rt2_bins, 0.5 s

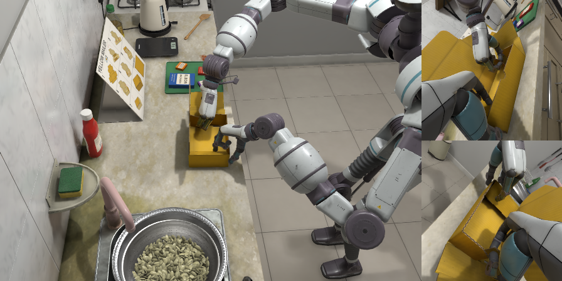R 753 -120 928, 28 -13 -95, 18 98 -9, 0, tips 24 45 133, 28 65 134, 8 56 79. L 684 69 950, 34 14 -93, -69 71 -15, 36, tips 21 -18 153, 22 -95 154, 9 -54 84. Base. Camera 842 1146 2112, -7 -70 -71, -100 9 1

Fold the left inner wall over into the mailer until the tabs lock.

0 128 128 128 128 127 127 255 128 128 128 128 128 128 128 128 128 140 129 126 136 116 83 206 128 128 128 128 128 128 128 128 130 128 128 128
